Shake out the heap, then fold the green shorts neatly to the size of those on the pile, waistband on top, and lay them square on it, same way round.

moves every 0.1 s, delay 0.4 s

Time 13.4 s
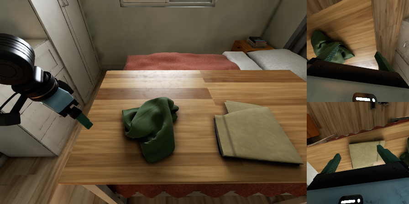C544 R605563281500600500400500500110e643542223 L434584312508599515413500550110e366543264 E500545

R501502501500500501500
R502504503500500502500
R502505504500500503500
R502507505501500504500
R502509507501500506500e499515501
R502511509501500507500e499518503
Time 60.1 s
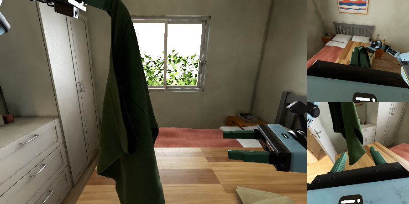C514 R541550324407518532531491595070e631577251 L475471335595524522517520404003e402514276 E500515

hold
hold
hold
hold
hold
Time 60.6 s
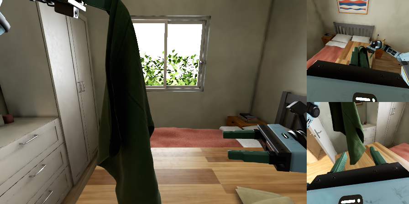C514 R541550324407518532531491595070e631577251 L475471335595524522517520404003e402514276 E500515

hold
hold
hold
hold
hold
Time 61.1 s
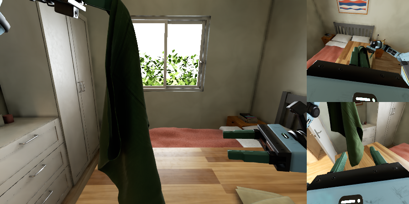C514 R541550324407518532531491595070e631577251 L475471335595524522517520404003e402514276 E500515

hold
hold
hold
hold
hold
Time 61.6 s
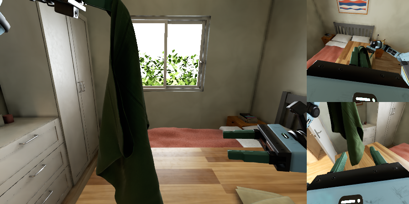C514 R541550324407518532531491595070e631577251 L475471335595524522517520404003e402514276 E500515

hold
hold
hold
hold
hold
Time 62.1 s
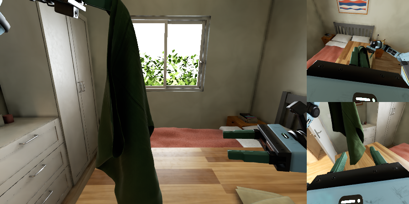C514 R541550324407518532531491595070e631577251 L475471335595524522517520404003e402514276 E500515

hold
hold
hold
hold
hold
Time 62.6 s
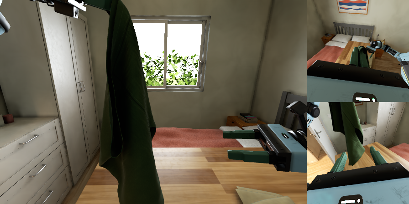C514 R541550324407518532531491595070e631577251 L475471335595524522517520404003e402514276 E500515

hold
hold
hold
hold
hold
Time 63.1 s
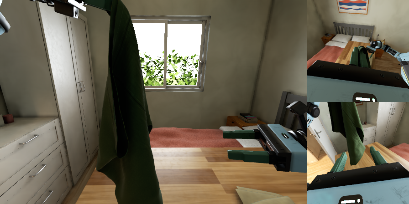C514 R541550324407518532531491595070e631577251 L475471335595524522517520404003e402514276 E500515

hold
hold
hold
hold
hold
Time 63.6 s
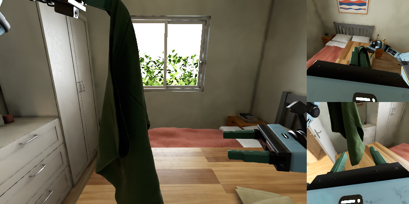C514 R541550324407518532531491595070e631577251 L475471335595524522517520404003e402514276 E500515

hold
hold
hold
hold
hold
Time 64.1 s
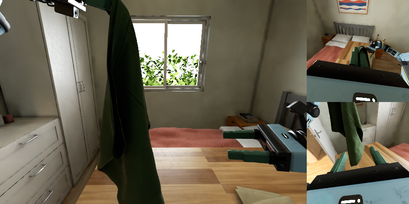C514 R541550324407518532531491595070e631577251 L475471335595524522517520404003e402514276 E500515

hold
hold
hold
hold
hold
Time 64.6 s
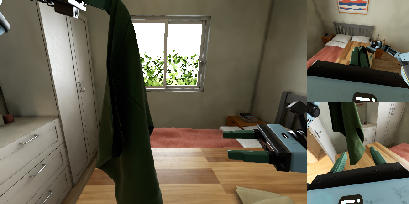C514 R541550324407518532531491595070e631577251 L475471335595524522517520404003e402514276 E500515

hold
hold
hold
hold
hold
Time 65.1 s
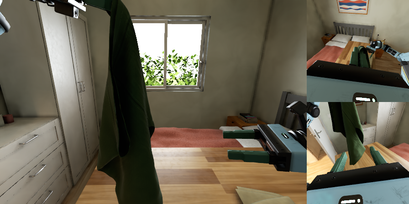C514 R541550324407518532531491595070e631577251 L475471335595524522517520404003e402514276 E500515

hold
hold
hold
hold
hold
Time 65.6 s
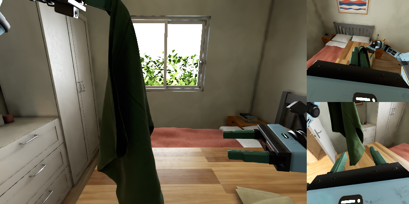C514 R541550324407518532531491595070e631577251 L475471335595524522517520404003e402514276 E500515

hold
hold
hold
hold
hold
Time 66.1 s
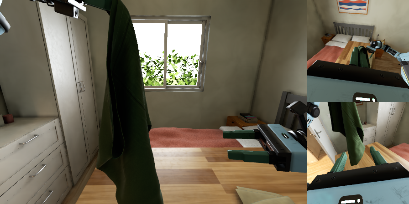C514 R541550324407518532531491595070e631577251 L475471335595524522517520404003e402514276 E500515

hold
hold
hold
hold
hold
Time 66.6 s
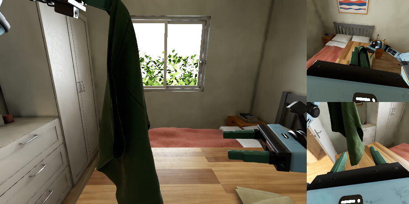C514 R541550324407518532531491595070e631577251 L475471335595524522517520404003e402514276 E500515

hold
hold
hold
hold
hold
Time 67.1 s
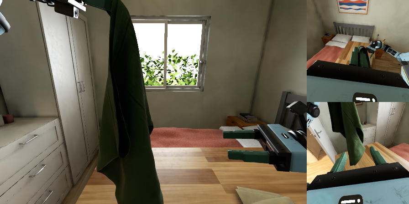C514 R541550324407518532531491595070e631577251 L475471335595524522517520404003e402514276 E500515

hold
hold
hold
hold
hold
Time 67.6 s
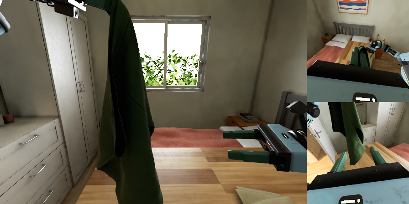C514 R541550324407518532531491595070e631577251 L475471335595524522517520404003e402514276 E500515

hold
hold
hold
hold
hold
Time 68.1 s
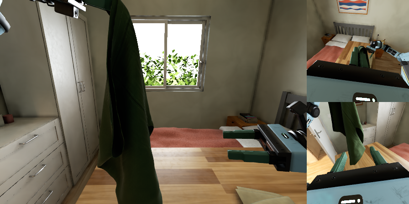C514 R541550324407518532531491595070e631577251 L475471335595524522517520404003e402514276 E500515

hold
hold
hold
hold
hold
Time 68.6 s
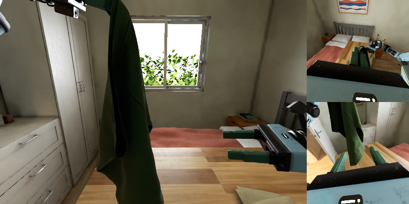C514 R541550324407518532531491595070e631577251 L475471335595524522517520404003e402514276 E500515

hold
hold
hold
hold
hold
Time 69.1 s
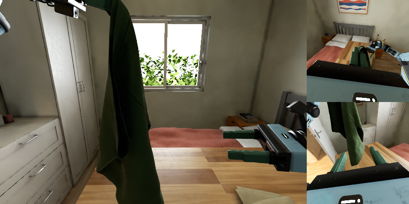C514 R541550324407518532531491595070e631577251 L475471335595524522517520404003e402514276 E500515

hold
hold
hold
hold
hold
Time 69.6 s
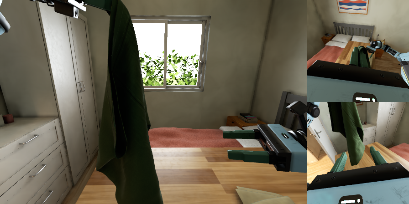C514 R541550324407518532531491595070e631577251 L475471335595524522517520404003e402514276 E500515

hold
hold
hold
hold
hold
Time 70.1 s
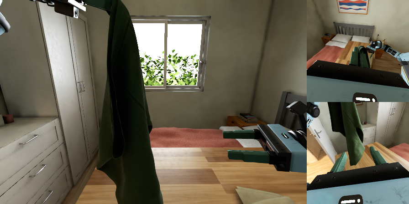C514 R541550324407518532531491595070e631577251 L475471335595524522517520404003e402514276 E500515

hold
hold
hold
hold
hold
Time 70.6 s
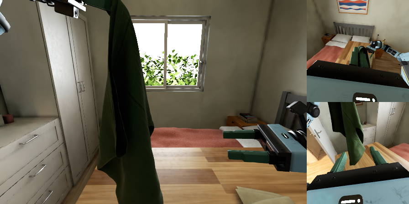C514 R541550324407518532531491595070e631577251 L475471335595524522517520404003e402514276 E500515

hold
hold
hold
hold
hold
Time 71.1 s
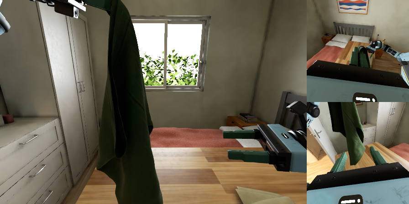C514 R541550324407518532531491595070e631577251 L475471335595524522517520404003e402514276 E500515

hold
hold
hold
hold
hold
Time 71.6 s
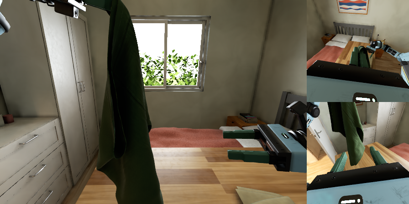C514 R541550324407518532531491595070e631577251 L475471335595524522517520404003e402514276 E500515

hold
hold
hold
hold
hold
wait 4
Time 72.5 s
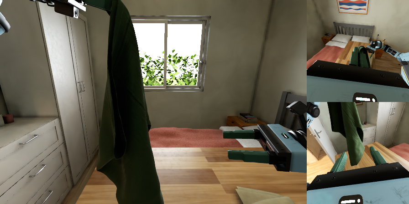C514 R541550324407518532531491595070e631577251 L475471335595524522517520404003e402514276 E500515

hold
hold
hold
hold
hold
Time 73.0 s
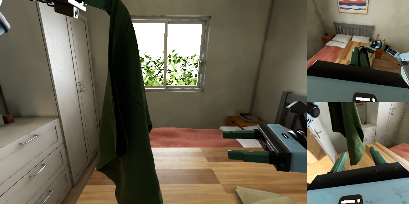C514 R541550324407518532531491595070e631577251 L475471335595524522517520404003e402514276 E500515

hold
hold
hold
hold
hold
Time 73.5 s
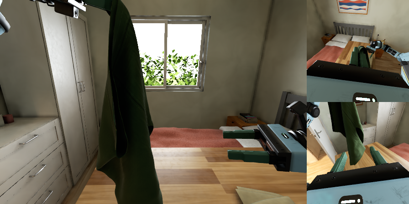C514 R541550324407518532531491595070e631577251 L475471335595524522517520404003e402514276 E500515

hold
hold
hold
hold
hold
hold
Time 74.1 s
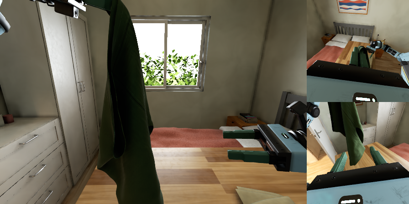C514 R541550324407518532531491595070e631577251 L475471335595524522517520404003e402514276 E500515

hold
hold
hold
hold
hold
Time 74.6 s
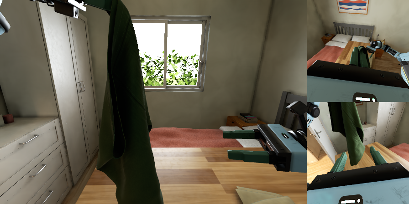C514 R541550324407518532531491595070e631577251 L475471335595524522517520404003e402514276 E500515

hold
hold
hold
hold
hold
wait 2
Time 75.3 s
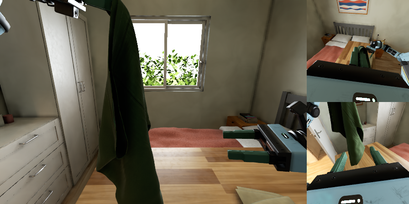C514 R541550324407518532531491595070e631577251 L475471335595524522517520404003e402514276 E500515

hold
hold
hold
hold
hold
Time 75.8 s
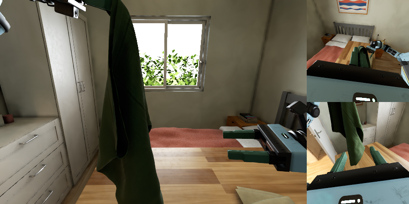C514 R541550324407518532531491595070e631577251 L475471335595524522517520404003e402514276 E500515

hold
hold
hold
hold
hold
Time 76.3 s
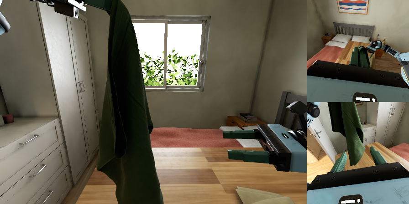C514 R541550324407518532531491595070e631577251 L475471335595524522517520404003e402514276 E500515

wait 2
R499500500 L500499501
R497500500 L500500503500498499500
R495500501 L500500504500497499500
R494500501499500501500 L499500506500497500500
R493500501 L499500507499496500500
R492500501500500502500 L500500508499495500500
R491499502 L500500509500495499500
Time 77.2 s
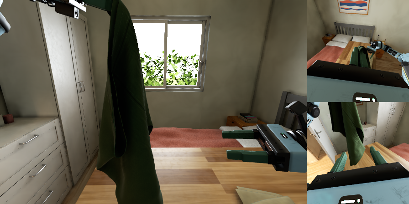C514 R540550324407518532531491595070e631577252 L475471336594524523519520404003e401514276 E500515

R490500502499499501500 L499500510501494499500
R489500502499499501500 L499501511500493500500
R488500502499500502500 L499500512500493500500
R488499502500500502500 L500500512500493499500
R488499502500500502500 L499501513500492499500
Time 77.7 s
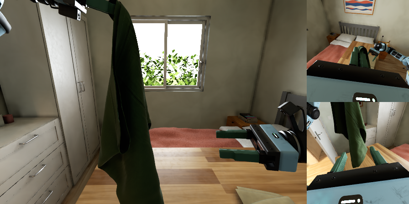C514 R536550325407516532531493595070e629578254 L475471340592524530526520406003e402514276 E500515

R487500502499500502500 L499501513500492500500
R487500502499500502500 L499501513500492500500
R487499502500499502500 L499500513500492499500
R487499502500499502500 L499501513500492499500
R488500503499500502500 L499500512500492500500
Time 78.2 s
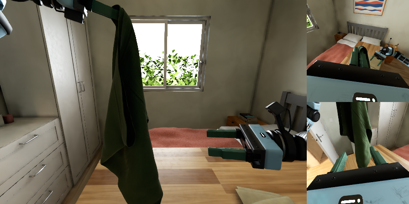C514 R530550326406513531531495595070e626580258 L474472347587524543538520410003e401513276 E500515

R488500502e496498506 L499500511500493500500
R489499502499500502500e496498506 L499500511501493500500
R490499502 L499501511501493499500
R491500502 L499501510500494499500
R492500502500500501500 L498500508500495500500
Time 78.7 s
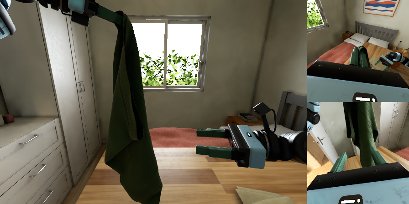C514 R523550328405510530530498595070e622581262 L474472354580524554551520416003e402512275 E500515

R493500501 L499500506500496500500
R494500501500500501500 L500499505500496500500
R495500500500500501500 L500499504500497500500
R497500500 L500499503500498500500
R498500500
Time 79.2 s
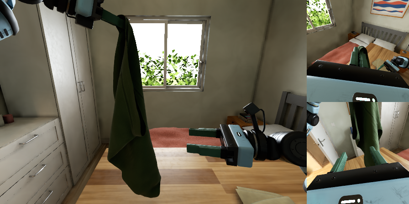C514 R518550329405508530530499595070e620581266 L473473359574524563559520422003e403511275 E500515

L500500501
hold
hold
hold
hold
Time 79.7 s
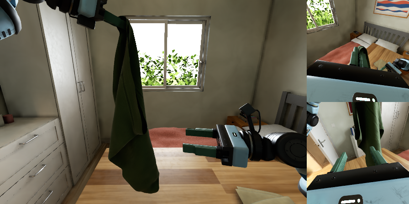C514 R516550329405507530530500595070e619581267 L473473361572524565562520424003e405510275 E500515

hold
hold
hold
hold
hold
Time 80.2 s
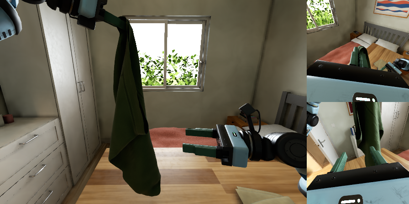C514 R516549329405507530530500595070e619581267 L473473361572524565562520424003e405510275 E500515

hold
hold
hold
hold
hold
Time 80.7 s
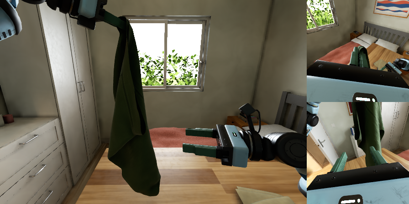C514 R516549329405507530530500595070e619581267 L473473361572524565562520424003e405510275 E500515

hold
hold
hold
hold
hold
hold
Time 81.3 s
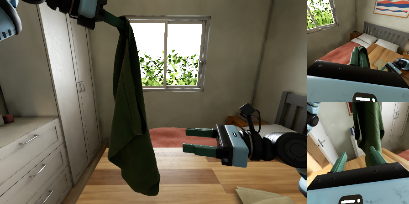C514 R516549329405507530530500595070e619581267 L473473361572524565562520424003e405510275 E500515

hold
hold
hold
hold
hold
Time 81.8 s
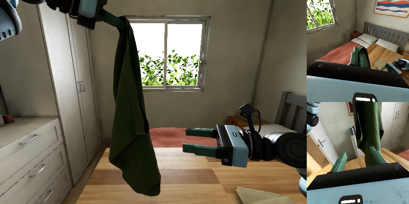C514 R516549329405507530530500595070e619581267 L473473361572524565562520424003e405510275 E500515

hold
hold
hold
hold
hold
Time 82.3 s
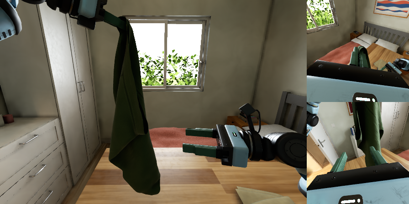C514 R516549329405507530530500595070e619581267 L473473361572524565562520424003e405510275 E500515

hold
hold
hold
hold
hold
hold
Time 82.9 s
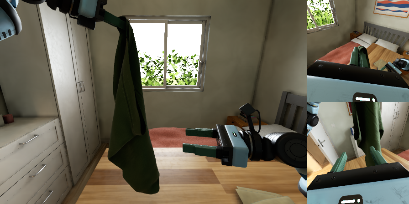C514 R516549329405507530530500595070e619581267 L473473361572524565562520424003e405510275 E500515

hold
hold
hold
hold
hold
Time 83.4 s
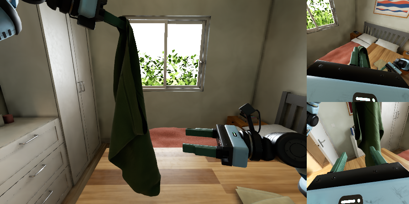C514 R516549329405507530530500595070e619581267 L473473361572524565562520424003e405510275 E500515

hold
hold
hold
hold
hold
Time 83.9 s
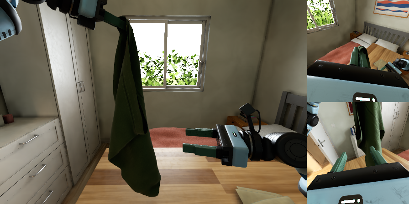C514 R516549329405507530530500595070e619581267 L473473361572524565562520424003e405510275 E500515

hold
hold
hold
hold
hold
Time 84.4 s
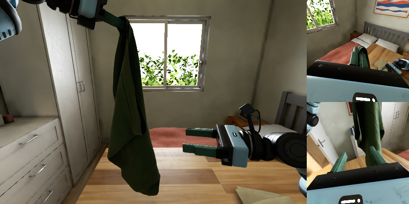C514 R516549329405507530530500595070e619581267 L473473361572524565562520424003e405510275 E500515

hold
hold
hold
hold
hold
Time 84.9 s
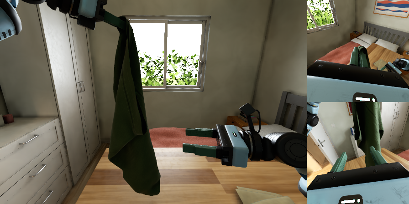C514 R516549329405507530530500595070e619581267 L473473361572524565562520424003e405510275 E500515

hold
hold
hold
hold
hold
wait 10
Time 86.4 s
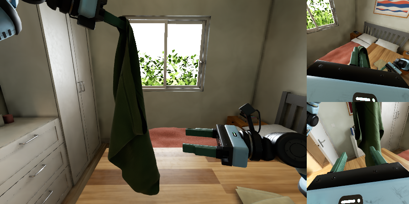C514 R516549329405507530530500595070e619581267 L473473361572524565562520424003e405510275 E500515

hold
hold
hold
hold
hold
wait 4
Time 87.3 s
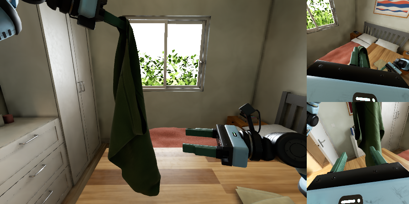C514 R516549329405507530530500595070e619581267 L473473361572524565562520424003e405510275 E500515

hold
hold
hold
hold
hold
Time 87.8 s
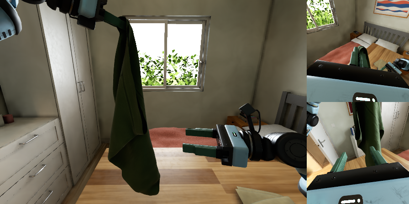C514 R516549329405507530530500595070e619581267 L473473361572524565562520424003e405510275 E500515

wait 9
Re502496499
Re507486498
Re510479497 Le499498497
Re510477496
R501499500e509477496
Re508479496
R501500500e506480497
Re505481497
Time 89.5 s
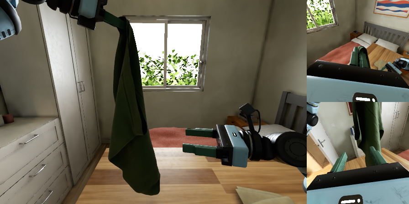C514 R516549329405507530530500595070e621576266 L473473361572524565562520424003e405510274 E500515

Re504482497
Re503482498
R499499500500500501486e503483498
R493499501500502501500e499485502
R485497503501504501500
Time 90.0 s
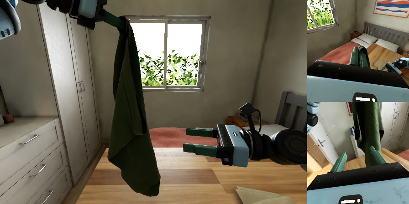C514 R516550329405507530530500595070e625565264 L473473361572524565562520424003e404510274 E500515

R478498504501505500500
R475498505500506501500
R475497507500507501500 L499499500
R474497508501507501500
R474497509501507501500
